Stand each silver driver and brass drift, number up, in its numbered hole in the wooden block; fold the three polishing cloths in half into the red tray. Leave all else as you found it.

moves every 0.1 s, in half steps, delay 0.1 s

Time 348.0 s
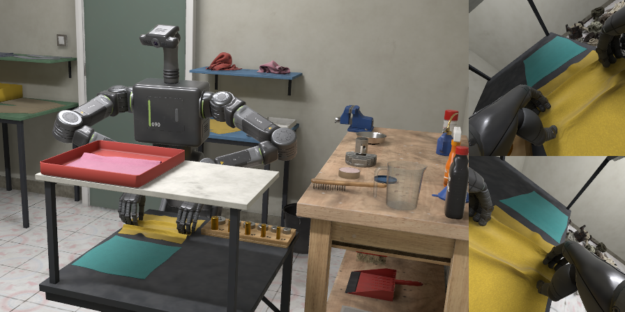C514 R418685733508599494472497404035t515523624i521573626m504573625r487573621l472574609e348607765 L462685720490600501535503594037t515479624i521428626m504426626r488427622l472425609e549616763

R500506504m500496499r500495500l500496500 Lt501489498i500505499m500505499r500502500l500502500
Rt500504499 Lt500497500i500502500r500502500l500502500
Rt500499501i500501500m500497500 Lt499512502i500495501m500503500r500496500l500496500
Rt500496501 Lt499512502
Rl500499500
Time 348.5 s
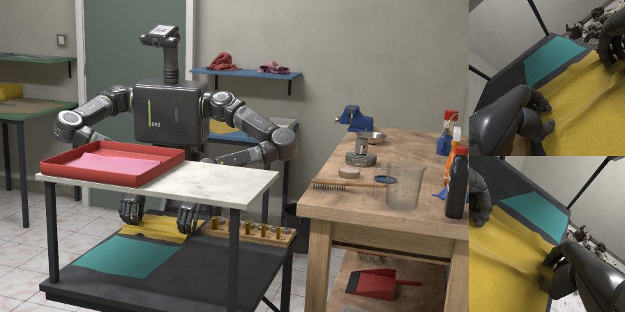C514 R418685733508599494472497404025t515530623i521568625m504573625r487566621l472569609e348607765 L462685720490600501535503594021t516466622i521434625m504427625r488433622l472431609e549616763

Rr500499500 Lt500505501i500498500
Rt500497501 Lt500504501m500504500
Lt500504501
Rt500497501 Lt500501501i500502500r500502500l500502500
Ri500501501 L500504504500500500500t500497499m500502499r500506500l500505500
L499506503498500501500t501489498i500506499m500504499l501506500
L498506501t502479494i500511497m500506498
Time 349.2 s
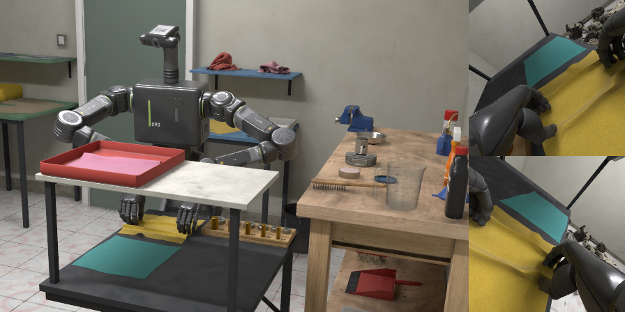C514 R418685733508599494472497404028t515529624i521570625m504573625r488565621l472568609e348607765 L462685720490600501535503594032t515476624i521430625m504428626r488430622l472428609e549616763

Rl500499500 L498504496t503470490i500515496m500508498
L496504493t504468487i499515495m500509497r500502500l500502500
L496502497t502484493i499509497r500503500l500503500
Lt498521507i500492503m500499502r500498500l500499500
Li501493503m500497504
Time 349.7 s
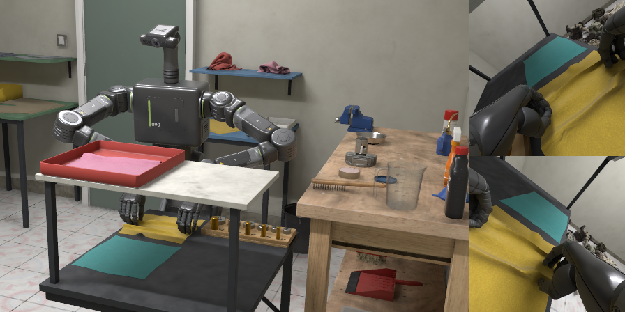C514 R418685733508599494472497404029t516528624i521570626m504573625r488565621l472567609e348607765 L461686719490599500535504594000t517449616i520442623m504437622r488437621l473434609e549617763

Lm500496503r500496501l500498500
L498502501m500496503
Lt499508502m499494502r500499500
Lt499509503m499494503r500501500
Lt499509503m499493503
